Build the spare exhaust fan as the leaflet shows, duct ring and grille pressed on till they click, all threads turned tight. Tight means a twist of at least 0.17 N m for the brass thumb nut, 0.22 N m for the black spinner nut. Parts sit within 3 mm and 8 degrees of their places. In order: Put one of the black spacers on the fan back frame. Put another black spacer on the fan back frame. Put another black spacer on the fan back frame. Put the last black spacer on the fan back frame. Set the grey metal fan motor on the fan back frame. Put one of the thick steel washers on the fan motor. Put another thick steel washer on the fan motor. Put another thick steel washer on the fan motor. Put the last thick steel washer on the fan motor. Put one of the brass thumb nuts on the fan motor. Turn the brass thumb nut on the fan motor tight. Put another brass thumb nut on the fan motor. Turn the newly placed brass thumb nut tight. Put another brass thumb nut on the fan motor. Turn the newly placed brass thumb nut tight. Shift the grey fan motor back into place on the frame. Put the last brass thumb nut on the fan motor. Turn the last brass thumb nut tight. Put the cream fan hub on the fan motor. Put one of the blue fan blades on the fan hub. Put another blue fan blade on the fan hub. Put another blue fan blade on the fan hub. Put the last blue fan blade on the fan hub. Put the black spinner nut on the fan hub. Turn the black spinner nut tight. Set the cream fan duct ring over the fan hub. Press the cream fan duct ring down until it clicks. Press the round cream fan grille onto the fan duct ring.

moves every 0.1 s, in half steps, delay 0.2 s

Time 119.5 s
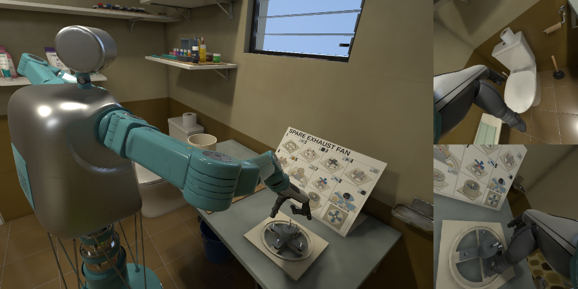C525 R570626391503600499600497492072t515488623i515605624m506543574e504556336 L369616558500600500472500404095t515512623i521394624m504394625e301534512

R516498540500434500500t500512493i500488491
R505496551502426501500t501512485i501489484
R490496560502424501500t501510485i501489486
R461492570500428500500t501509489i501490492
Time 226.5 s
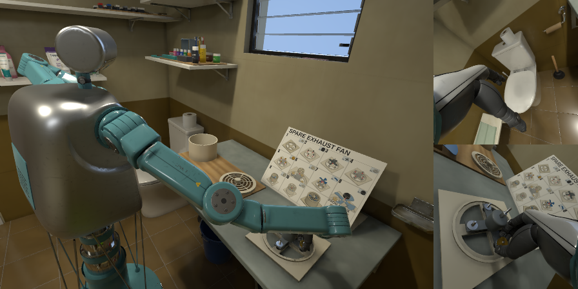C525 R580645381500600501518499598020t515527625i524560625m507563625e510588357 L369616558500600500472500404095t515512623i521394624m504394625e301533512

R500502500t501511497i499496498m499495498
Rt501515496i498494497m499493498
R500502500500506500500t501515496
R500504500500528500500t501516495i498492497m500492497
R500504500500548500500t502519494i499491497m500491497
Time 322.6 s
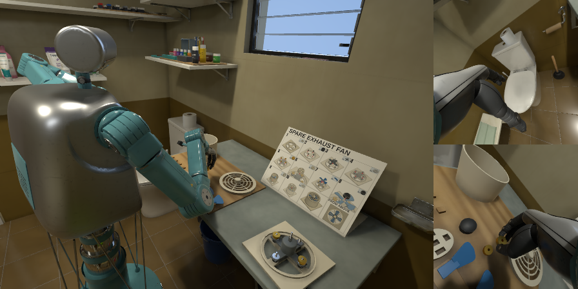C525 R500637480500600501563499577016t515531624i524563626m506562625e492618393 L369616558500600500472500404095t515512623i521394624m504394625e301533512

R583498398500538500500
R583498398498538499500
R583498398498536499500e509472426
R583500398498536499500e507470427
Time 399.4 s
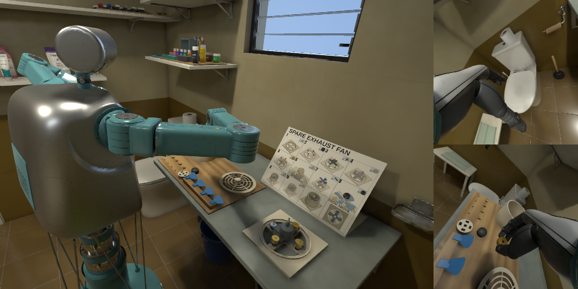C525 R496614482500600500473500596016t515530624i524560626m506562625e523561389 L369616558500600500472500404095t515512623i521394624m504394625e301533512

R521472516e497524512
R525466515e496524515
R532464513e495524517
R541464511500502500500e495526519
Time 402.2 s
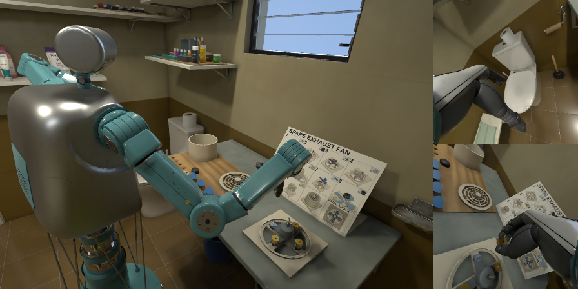C525 R562614407500600501530499595016t515530624i524560625m506562625e502605366 L369617558500600500472500404095t515512623i521394624m504394625e301533512

hold
hold
hold
R500514500e493500488
R500534500e485504477
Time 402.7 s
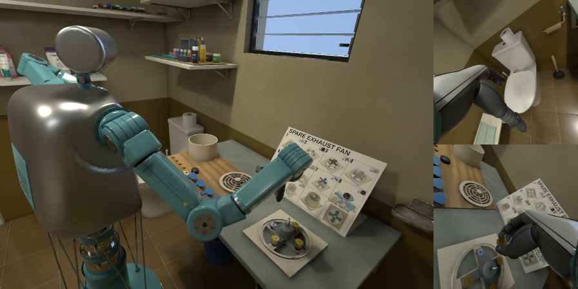C525 R562615404500600500531500595016t515530624i524560625m506562625e501606365 L369616558500600500472500404095t515512623i521394624m504394625e301533512

R500560500e477516484
R500580500
R499580502
R500566500
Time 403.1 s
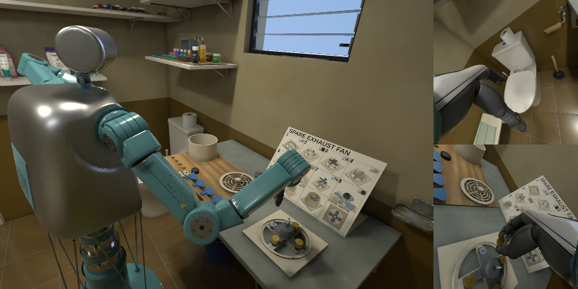C525 R562622404500600500531500595016t515530624i524560625m506562625e498607362 L369617558500600500472500404095t515512623i521394624m504394625e301533512

R500546500
R500528500
R500514500
R498508499
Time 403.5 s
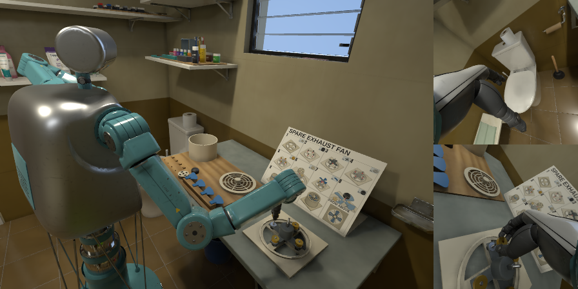C525 R562636404500600500531500595016t515530624i524560625m506562625e493612362 L369616558500600500472500404095t515512623i521394624m504394625e301533512

hold
R500500500i498491497m501495498
hold
hold
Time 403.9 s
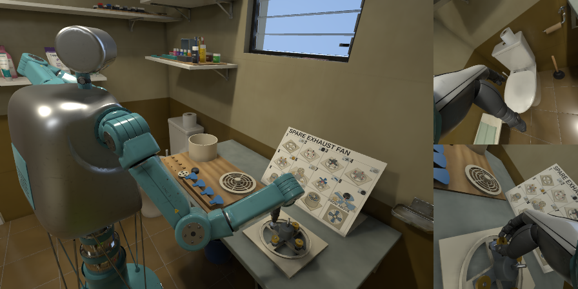C525 R561639404500600500531500595016t515530624i524560625m506562625e493613362 L369616558500600500472500404095t515512623i521394624m504394625e301533512

R500506500500502500500
R500510500
R500512500
R499512502
hold
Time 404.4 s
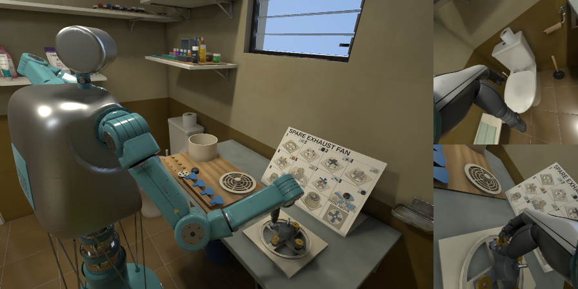C525 R561640404500600500532500595016t515530624i524560625m507562625e492613362 L369616558500600500472500404095t515512623i521394624m504394625e301533512

hold
hold
R500504500500476500500
R501508498500452500500
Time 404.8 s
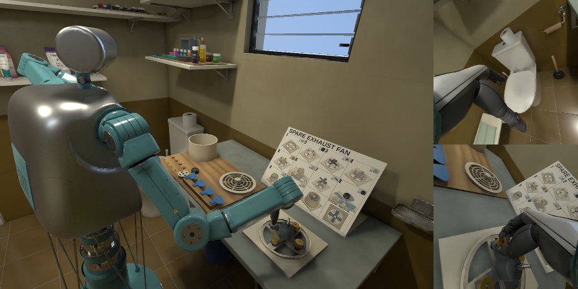C525 R561641404500600500532500595016t515530624i524560625m507562625e492613363 L369616558500600500472500404095t515512623i521394624m504394625e301533512

R501508498500440500500
R500508500500444500500
R500506500500464500500
R500506500500494500500
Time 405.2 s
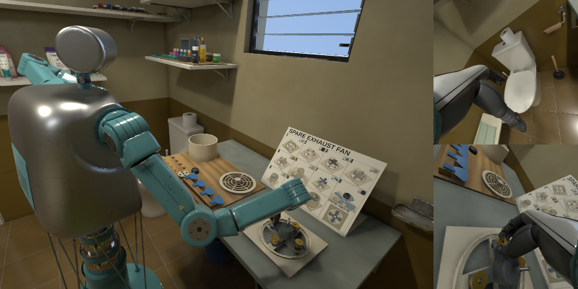C525 R561643404500600500505500600016t515530624i524560625m507562625e497609363 L369616558500600500472500404095t515512623i521394624m504394625e301533512

R500502500500540500500
R500502500500578500500e440552492
R500502500500598500500
R500502500500604500500
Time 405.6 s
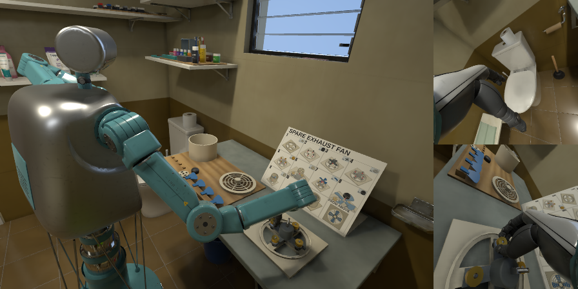C525 R561644404500600500500500600016t515530624i524560625m507562625e498608363 L369616558500600500472500404095t515512623i521394624m504394625e301533512

R500502500500604500500e435552526
R502502501500604500500t504514496i498492497
R502502501500604500500
R502502501500602500500t503511497i499494498m499496499
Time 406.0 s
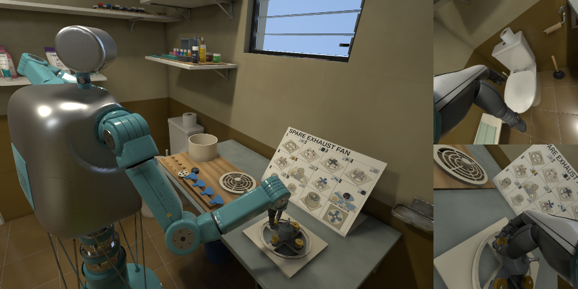C525 R561644405500600500566500575016t514530624i524560625m507563625e484619365 L369616558500600500472500404095t515512623i521394624m504394625e301533512

R502502501500602500500t500504500i500498500m500499500e475526586
R500502500501590498500t499500500i500501500m500501500
R500500500498522499500t499499500m500502500
R501500498498446499500t500499500i500502500m500502500
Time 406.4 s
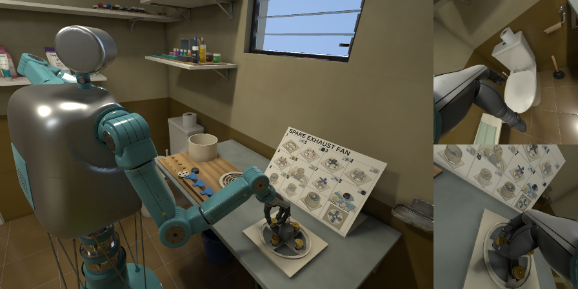C525 R562644404499600501599501511017t515529624i524560626m507562625e477626379 L369616558500600500472500404095t515512623i521394624m504394625e301533512

R501500496500406500500t500498500i500503500m500502500
R501500498500398500500t500498499i500503500
R500498500500398500500t500498499
R500498500502398501500t500500499e549456449
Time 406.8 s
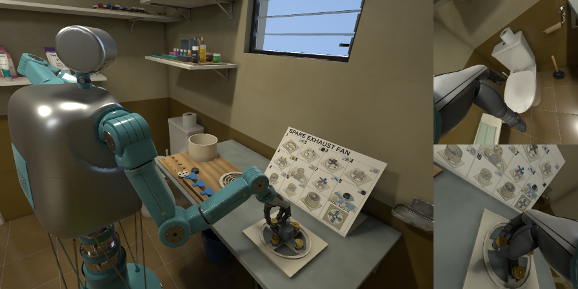C525 R562644404500600500596500529022t515527625i524562626m507565625e478625374 L369616558500600500472500404095t515512623i521394624m504394625e301533512

R500498500502396501500t500501500i500502500
R502498501502396501500t501502501i500498500m499497500
R500500500502398501500t500504501m499496500
R500498500502412501500t500505500
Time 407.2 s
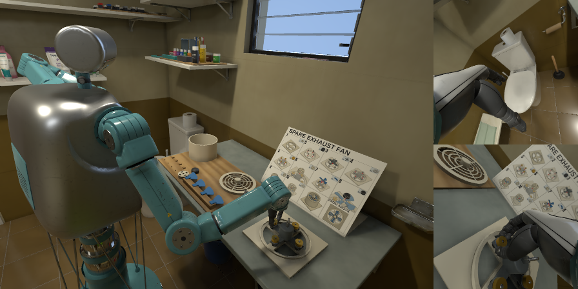C525 R562644404500600499551501586025t515526624i524565626m507566625e488616363 L369616558500600500472500404095t515512623i521394624m504394625e301533512

R500498500502480501500t500503499i500498499m500500499e515490506
R500500500500554500500t501507498i499496499m500498499
R500500500500594500500t501510497i499494498m500497498
R500498500500602500500t502511497m500496499e430556508
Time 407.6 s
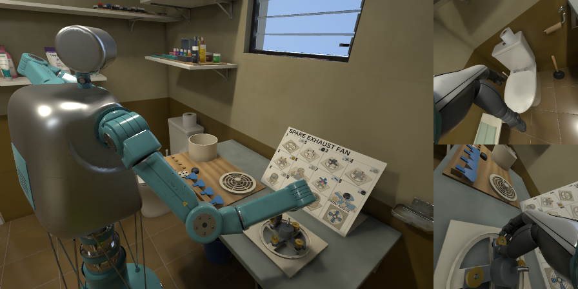C525 R562644404500600500502500600020t515528625i524563626m506563625e498607363 L369617558500600500472500404095t515512623i521394624m504394625e301533512

R500498500500604500500t502511497i499494498
R500498500500604500500t503512497i499493498m500496499
R502498501501602498500e456542557
R502498501499602498500t502509498i499494499m500497499
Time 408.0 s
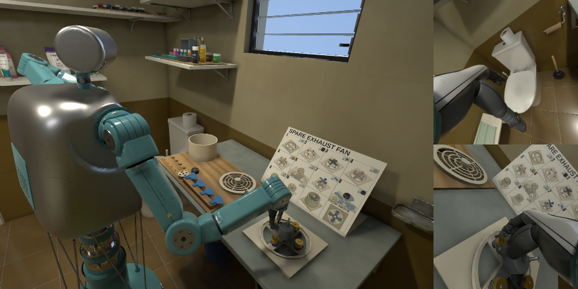C525 R562644404499600500566501575017t514530624i524562625m506562624e484619364 L369616558500600500472500404095t515512623i521394624m504394625e301533512

R502498501498602499500t500503500i499498500m500499500
R500498500500588500500t499500500i500501500m500501500
R499500502498520499500t500499500i500502500m500502500
R499500502498446499500t501499500i500503500m500503500
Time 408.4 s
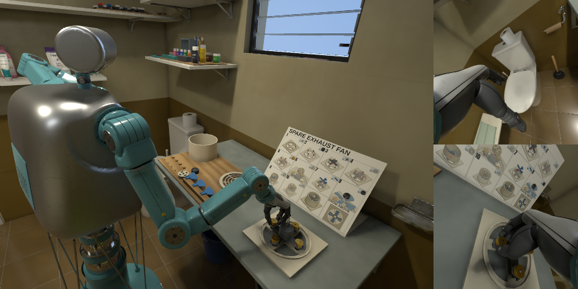C525 R562644404500600501599500510018t514529624i524562626m506561624e477626377 L369616558500600500472500404095t515512623i521394624m504394625e301533512

R500500500498406499500
R500500500500398500500
R502500501499396502500t500499499e540462436
R502500501502396501500
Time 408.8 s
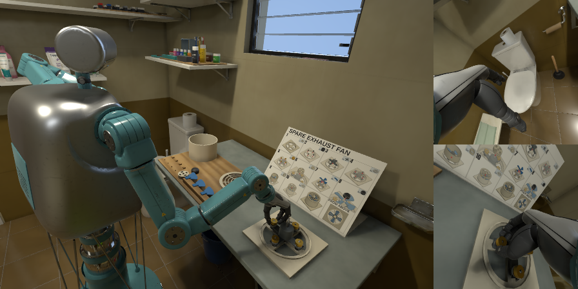C525 R562644404500600500596500529022t514527625i524565626m506564625e478625372 L369616558500600500472500404095t515512623i521394624m504394625e301533512

R500500500502396501500
R500500500502396501500t501503501i500497500m500499501
R500500500500396500500m500498501e573442505
R500498500500412500500t501499500i500499499m500501500
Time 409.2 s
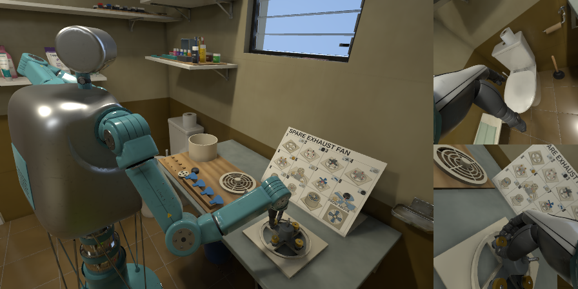C525 R562644404500600499551500586024t514526624i524565626m506564625e488616361 L369616558500600500472500404095t515512623i521394624m504394625e301533512

R500498500502480501500t501503499i500498499m500499499
R500500500499554502500t501508497i499496498m500497498
R498500499499594502500t501513496i499493498m500494498
R500500500500602500500t502512497e429556502
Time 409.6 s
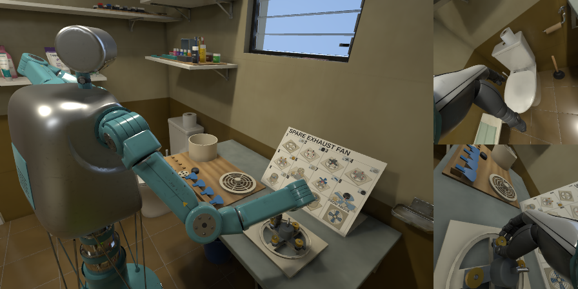C525 R562644405500600500502500600021t515527624i524563625m506564625e498607362 L370617558500600500472500404095t515512623i521394624m504394625e301533512

R500500500501604498500
R500498500501604498500
R500498500501604498500e454542556
R500498500500604500500t503508498i499495499m500498499
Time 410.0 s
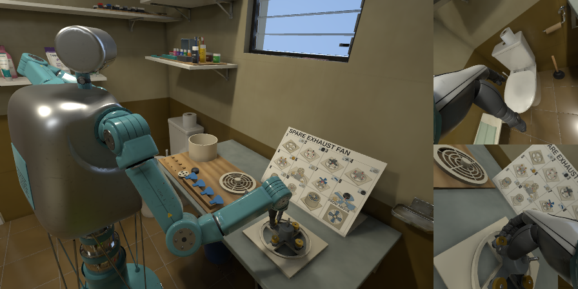C525 R562644404499600499566501575017t514530623i524562625m507561624e485618362 L369617558500600500472500404095t515512623i521394624m504394625e301533512

R501498502500604500500t501503500i500498500m500499500
R501498502501596498500t500499500i500501500m500501500
R499498502499562498500t500499500
Rt501499500i500502500m500502500
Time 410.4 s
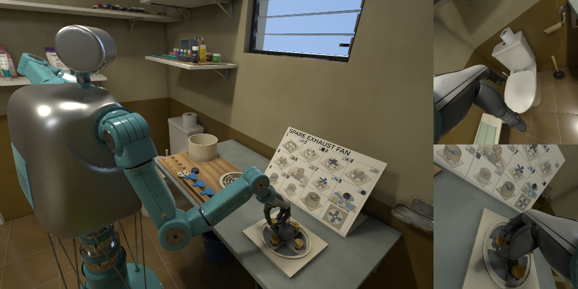C525 R562644404499600500599501511018t514529624i524562625m507561624e478625375 L369616558500600500472500404095t515512623i521394624m504394625e301533512

hold
hold
R502500501500460500500
R502502501500418500500t500501499
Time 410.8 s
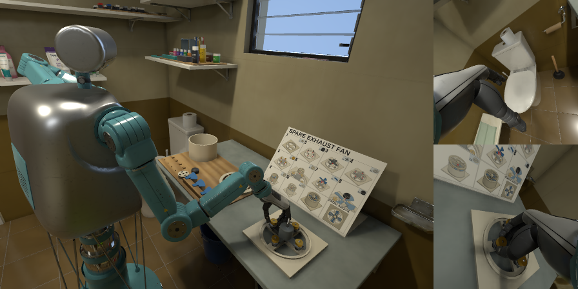C525 R562643404500600500599500484022t513527624i524564625m507563624e477626382 L369616558500600500472500404095t515512623i521394624m504394625e301533512

R501500498500400500500
R501500498500398500500
R500498500502396501500e538462436
R500498500502396501500
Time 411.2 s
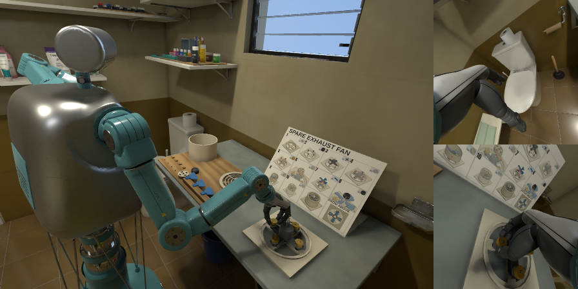C525 R562644404500600499596500529021t514527623i524564625m507564624e478624371 L369616558500600500472500404095t515512623i521394624m504394625e301533512

R500498500502398501500
R500498500502398501500t501501501i500498500m500499501e565446488
R500498500502396501500t501502501
R500498500502410501500t501503501m500501500
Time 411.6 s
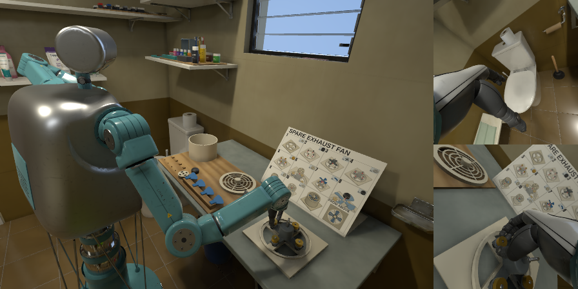C525 R562644404500600499551501586021t514527623i524564625m507564624e488615360 L369616558500600500472500404095t515512623i521394624m504394625e301533512

R502498499502480501500t501503500m500499500
R502500501500556500500t501507498i499497499m499497499
R498500499500594500500t501511496i499495498m499494498e431556488
R498500499500602500500
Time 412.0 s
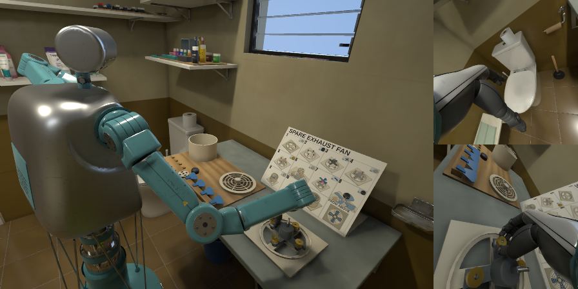C525 R562644404500600500502500600020t515528625i524563625m507564625e498606361 L370616558500600500472500404095t515512623i521394624m504394625e301533512

R500500500500604500500t503512497i499493498m500494498
R500498500501604498500e445548535
R500498500501604498500
R499498502501604498500t502508498i499495499m500496499
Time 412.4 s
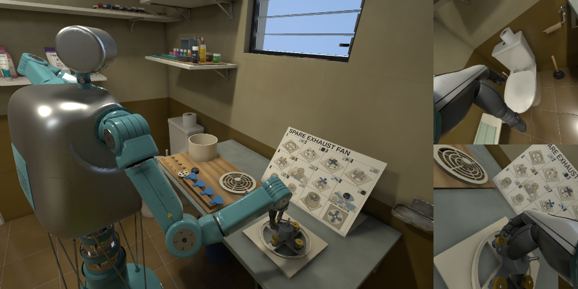C525 R562644404499600500566501575017t514530623i524562625m506561624e485617360 L369616558500600500472500404095t515512623i521394624m504394625e301533512

R499498502500604500500t500503499i500498499m500499499
R499498502500590500500t500499500i500501500m500501500
R501498502498522499500i500502500m500502500
R502500501499446498500t501499500i500502500m500502500
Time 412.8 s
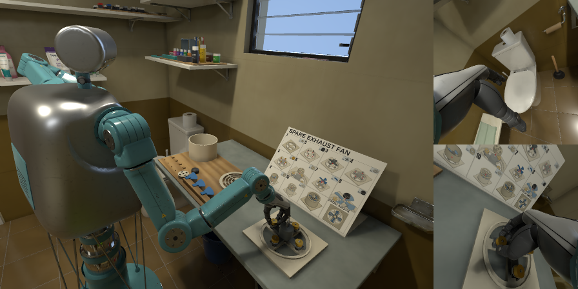C525 R562644404499600501599501511017t514529624i524562625m506561625e478625373 L369616558500600500472500404095t515512623i521394624m504394625e301533512

R501500498501408498500i500502500
R501500498500400500500e523468428
R500498500500398500500
R500498500502396501500t500501500
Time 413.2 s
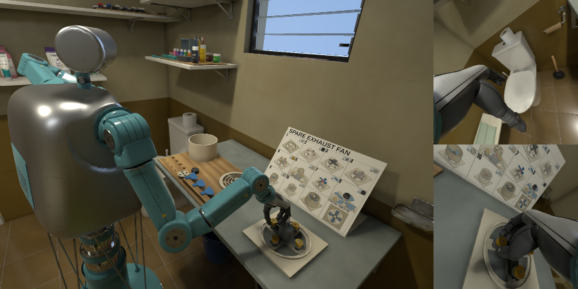C525 R562644404500600500596500529022t514527624i524564625m506564625e479623368 L369616558500600500472500404095t515512623i521394624m504394625e301533512

R500498500502396501500e557450472
R502498501502398501500t501502501i500499501m500499501
R501500502502398501500t501501500i500501500m500500501
R500498500502412501500t501506499i499498499m500498499
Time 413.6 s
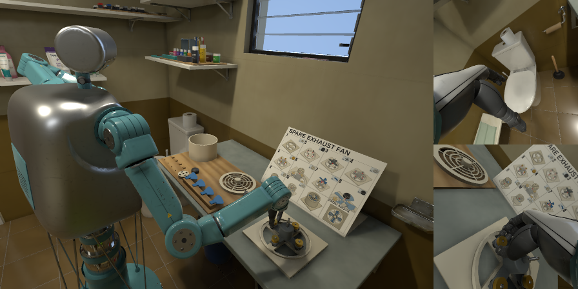C525 R561644404500600499550501586021t514528624i524565625m506564625e488614358 L369616558500600500472500404095t515512623i521394624m504394625e301533512

R501498498500480500500t501511497i499496499m500496498
R502500501500556500500t501513497i499495499m500495498e459532489
R499500502500594500500i499495499m500495498
R500500500501602498500t501513497m500495498
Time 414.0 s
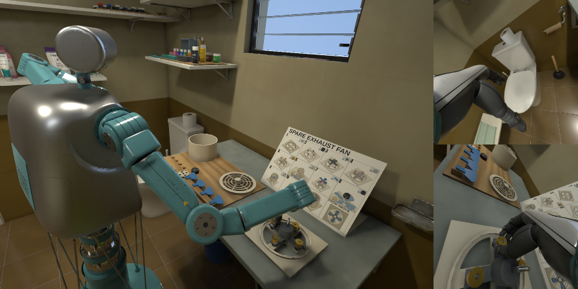C525 R562644404499600500502500600019t516529624i523563625m506563625e499605359 L370616558500600500472500404095t515512623i521394624m504394625e301533512

R502500501501604498500m500494498e438552515
R502500501500604500500
R502500501500604500500
R502500501499604498500t501510497i500497499m499496498e469540568
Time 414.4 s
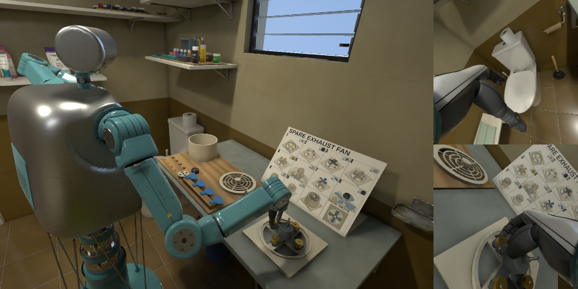C525 R562644404500600500566500575018t515530624i523562625m507562625e485616358 L369616558500600500472500404095t515512623i521394624m504394625e301533512

R502500501499604498500t500503500i500499500m500499500
R502498501501590498500t500499500i500501500m500501500
R502500501500522500500t500499500i500502500m500501500
R500500500498448499500t501499500i500503500m500502500
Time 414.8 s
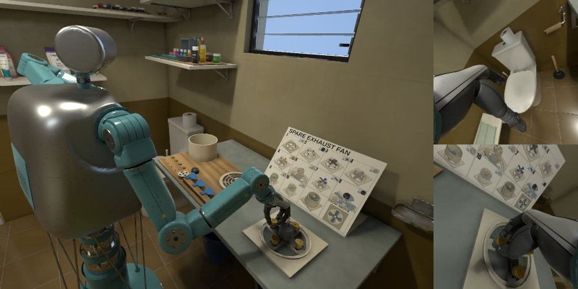C525 R562644404499600500599501511018t515529624i523562625m506562625e478624371 L369616558500600500472500404095t515512623i521394624m504394625e301533512

R501500498498408499500t501499500i500502500m500502500
R501500498500398500500
R500500500502396501500
R500500500502398501500m500501500e543454456
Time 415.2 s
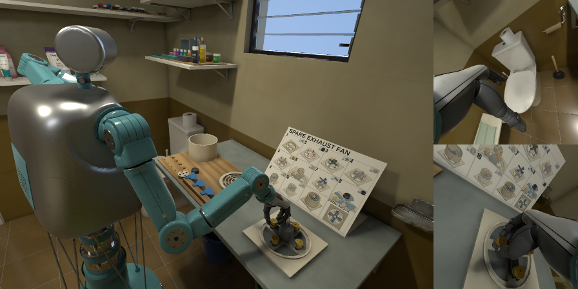C525 R562644404499600499596501529023t515527625i523565625m507565625e479622367 L369616558500600500472500404095t515512623i521394624m504394625e301533512

R501498498502398501500i500501500m500501500
R502498501502398501500t500504500i500500501m500498501
R502498501502398501500t500503499i500501500m500499500
R500498500502412499500t500508498i500499500m500497499
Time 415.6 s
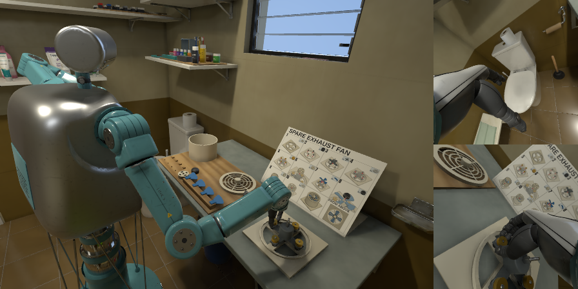C525 R561644404499600499551501586024t515527625i523565625m507566625e488613357 L369616558500600500472500404095t515512623i521394624m504394625e301533512

R500498500501480498500t500512497i500496499m500496498e512492507
R500500500500554500500t501514496i500495499m500495498
R499500502500594500500
R499500502500604500500i499496499e433554495
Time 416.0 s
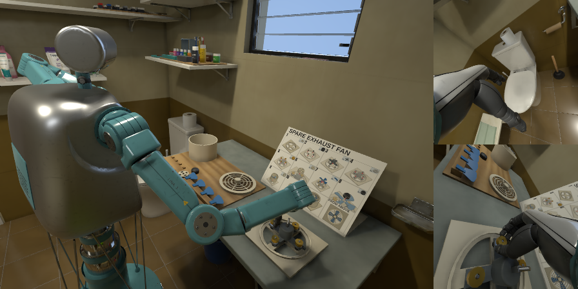C525 R562644404500600500502500600019t516530624i523564625m507564625e498605358 L370616558500600500472500404095t515512623i521394624m504394625e301533512

R501498502500604500500t502512497m499495498
R502498501501604498500e448550532
R502498501501606498500
R502498501501606498500t502509497i500497499m500497499
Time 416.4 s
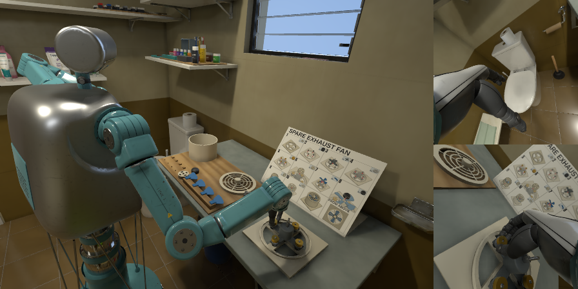C525 R561644404499600499565501576017t515531624i524563625m506563624e486615357 L369617558500600500472500404095t515512623i521394624m504394625e301533512

R502498501501606498500t501503499i500499500m500499500
R502498501499598498500t500499500i500501500m500501500
R502498501499564498500t500499500i500502500m500502500
Rt500499500i500502500m500502500
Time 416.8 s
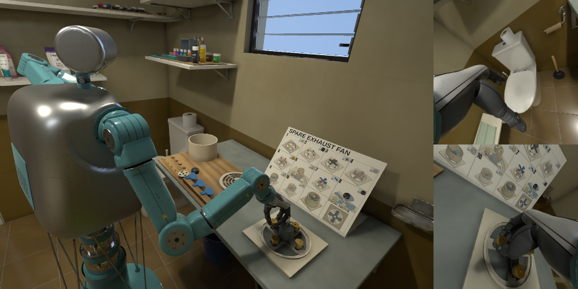C525 R561644404499600500599501512018t515530624i524563625m506563624e479623369 L369616558500600500472500404095t515512623i521394624m504394625e301533512

R501498498501506498500
R501498498501502498500i500499500
Rt501500500i500499500
R500500500500478500500
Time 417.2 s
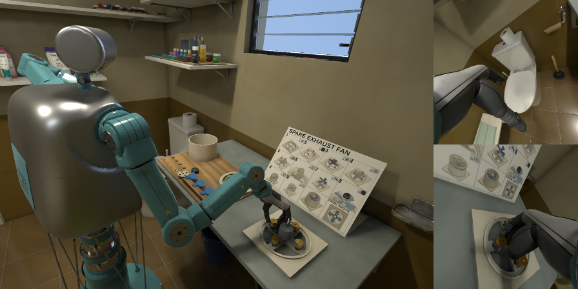C525 R562644404500600500599501484022t514528624i524565625m506565624e479625376 L369616558500600500472500404095t515512623i521394624m504394625e301533512

R500500500500440500500
R501500498500410500500t501501500
R501500498500400500500t500501500
R500500500500398500500e526460434
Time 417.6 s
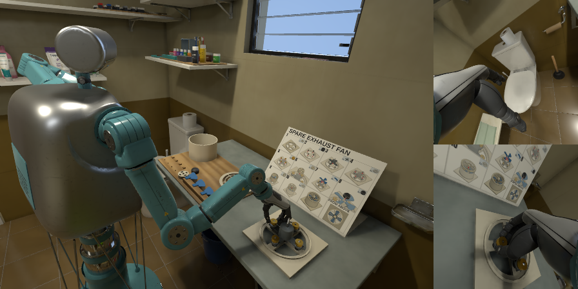C525 R562644404500600500600500503022t515528624i524564625m506565624e479624371 L369617558500600500472500404095t515512623i521394624m504394625e301533512

R502500501502398501500
R502498501502398501500
R500498500502398501500e559450487
R500498500502398501500i500500501m501500501
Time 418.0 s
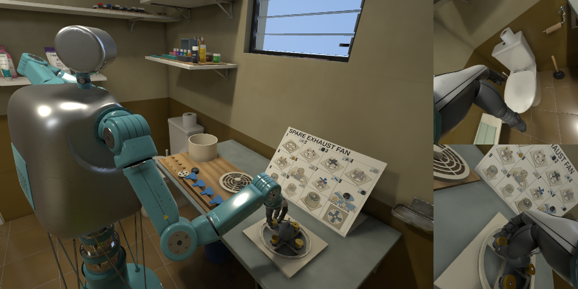C525 R562644404500600499572501569022t515528624i524564625m506565624e484616357 L369616558500600500472500404095t515512623i521394624m504394625e301533512

R499500502502396501500t500505499i499500500
R502498501502440501500t501509498i499498499m500498499
R502498499502520501500t501513496i499495498m500495498
R500500500500580500500e444542479
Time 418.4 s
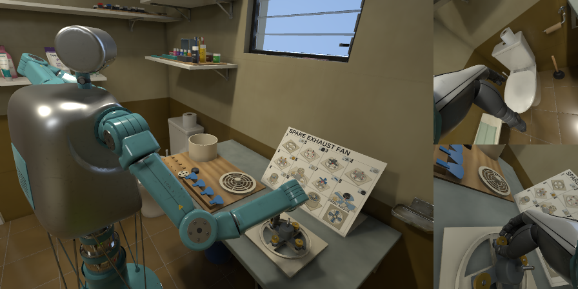C525 R561644404500600499507501600022t515528624i524564625m507565625e498605357 L369616558500600500472500404095t515512623i521394624m504394625e301533512

R498498501500602500500t500512497m500497499
R499498502500604500500t502511497i500495499
R501498502501604498500e443550518
R502498501501604498500
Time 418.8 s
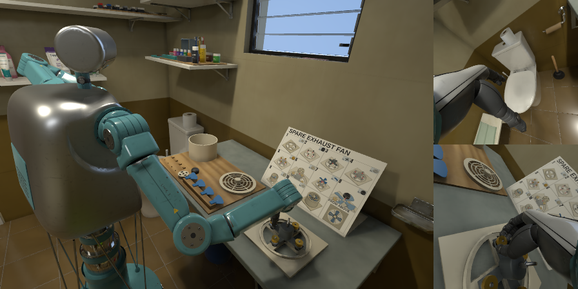C525 R562644404499600499543501590017t514531624i523564625m507563624e490610354 L369616558500600500472500404095t515512623i521394624m504394625e301533512

R502498501501604498500t504511497
R502498501501604498500t502506499i499498500m500499500
R501498502501604498500t499500500i499500500m500501500
R501498502501560498500t499499500i500501500
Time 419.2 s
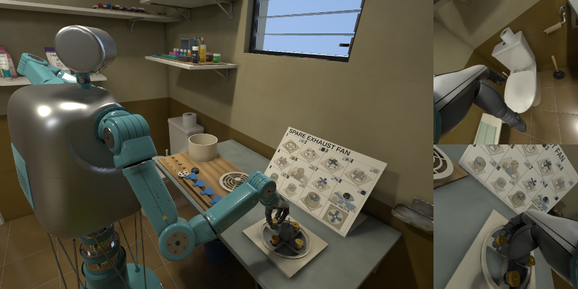C525 R561644404499600500592501538017t514531624i524563625m506562624e481619360 L369616558500600500472500404095t515512623i521394624m504394625e301533512

R501498502500482500500t500499500i500502500m500502500
R502500501500424500500
R501500498500402500500i501500500
R501500498501398498500i500499500e523458436
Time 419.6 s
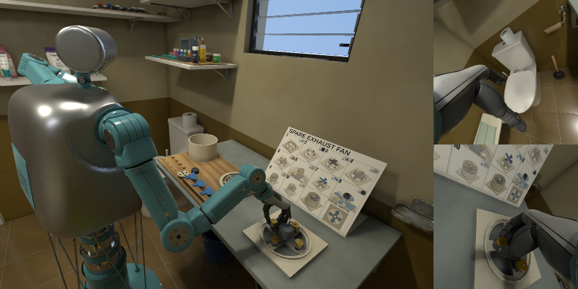C525 R562644404499600500600501504021t512528624i524564625m506564624e480623368 L369617558500600500472500404095t515512623i521394624m504394625e301533512

R501498498501398498500t500501499
R502498501502398501500e549452470
R502500501502398501500
R502500501502396501500t501499500m500501501
